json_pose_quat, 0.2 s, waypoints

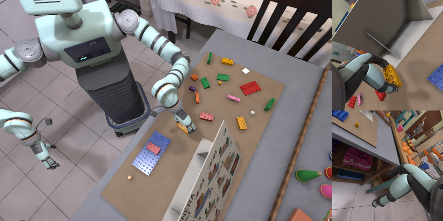R 543 -290 90, 0 0 -100, 100 0 0, 76, tips 12 -5 104, 17 84 105, 4 84 105. L 648 277 127, 0 0 -100, -86 -52 0, 57, tips 7 -6 104, 19 -74 105, 4 -76 105. Base. Camera 877 150 819, -43 11 -90, 37 93 -6
{"right": {"position": [0.543, -0.290, 0.090], "rotation": [0.001, 0.706, 0.709, -0.002], "gripper": 0.076, "thumb": [0.012, -0.005, 0.104], "index": [0.017, 0.084, 0.105], "middle": [0.004, 0.084, 0.105]}, "left": {"position": [0.648, 0.277, 0.127], "rotation": [0.002, -0.871, 0.491, 0.001], "gripper": 0.057, "thumb": [0.007, -0.006, 0.104], "index": [0.019, -0.074, 0.105], "middle": [0.004, -0.076, 0.105]}, "base": [0.000, 0.000, 0.000]}

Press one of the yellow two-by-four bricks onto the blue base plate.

{"right": {"gripper": 0.077, "middle": [0.003, 0.084, 0.105]}, "left": {"position": [0.657, 0.226, 0.117], "rotation": [0.000, -0.880, 0.476, -0.004], "gripper": 0.042, "thumb": [0.014, -0.052, 0.090], "index": [0.017, -0.042, 0.099], "middle": [0.003, -0.058, 0.102]}}
